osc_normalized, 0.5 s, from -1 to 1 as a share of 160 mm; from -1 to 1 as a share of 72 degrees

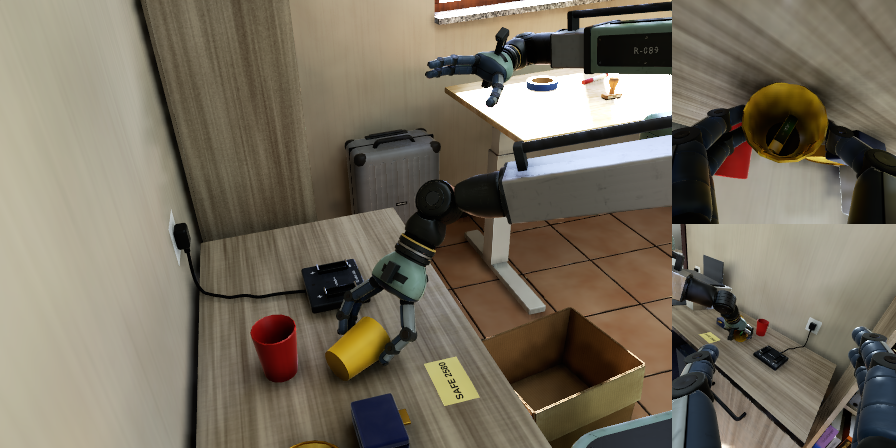R 398 -505 299, 85 52 -7, 51 -79 33, 126, tips 0 -75 146, 12 74 147, -12 74 147. L 714 -125 36, 59 24 -77, -50 86 -11, 65, tips 0 42 145, 12 -41 146, -12 -41 147. Camera 839 504 621, -13 -86 -50, -97 20 -9

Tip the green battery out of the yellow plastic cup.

[0.000, 0.000, 0.000, 0.000, 0.000, 0.000, -1.00, 0.000, 0.000, 0.000, 0.000, 0.000, 0.000, 0.000, 0.000, 0.000, 0.018, -0.022, 0.004, 0.037, 0.021, -0.005, -0.04, 0.000, 0.000, 0.000, 0.000, 0.000, 0.000, 0.000, 0.000, 0.000]
